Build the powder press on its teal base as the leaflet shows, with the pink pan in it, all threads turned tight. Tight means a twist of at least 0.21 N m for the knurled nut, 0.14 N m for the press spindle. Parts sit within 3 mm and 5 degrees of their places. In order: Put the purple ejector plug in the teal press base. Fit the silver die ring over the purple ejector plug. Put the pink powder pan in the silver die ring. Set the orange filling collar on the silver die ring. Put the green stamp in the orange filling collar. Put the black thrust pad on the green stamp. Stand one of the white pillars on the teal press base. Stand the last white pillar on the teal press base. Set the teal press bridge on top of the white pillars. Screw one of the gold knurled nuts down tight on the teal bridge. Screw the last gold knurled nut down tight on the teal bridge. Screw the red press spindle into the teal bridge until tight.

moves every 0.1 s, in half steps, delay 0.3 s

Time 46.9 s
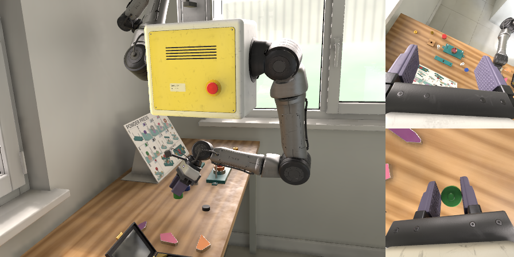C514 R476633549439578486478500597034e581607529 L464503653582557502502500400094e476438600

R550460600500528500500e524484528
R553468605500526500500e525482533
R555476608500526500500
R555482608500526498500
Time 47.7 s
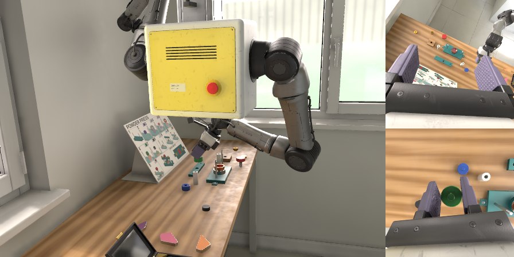C514 R497614588439578508514501599034e591601542 L464503653582557502502500400094e476438600

R554528603500528500500
R551542598502526500500
R545562587502522500500e488500507
R538576573500518498500e481504504
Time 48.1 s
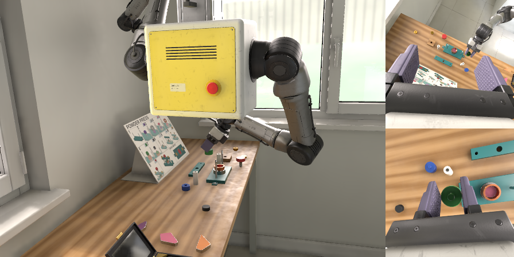C514 R508614610441579519532501595034e594597548 L464503653582557502502500400094e476438600

R524578545
R512566519500504498500
R503540505
R498516500
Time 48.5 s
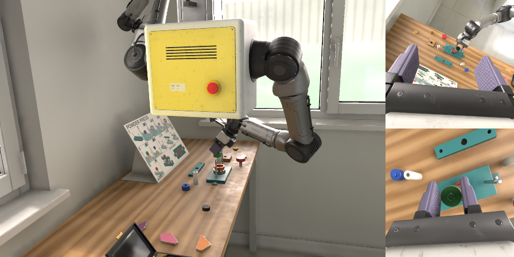C514 R518626628445578529547501588034e592596550 L464503653582557502502500400094e476438600

R498502500
hold
hold
hold
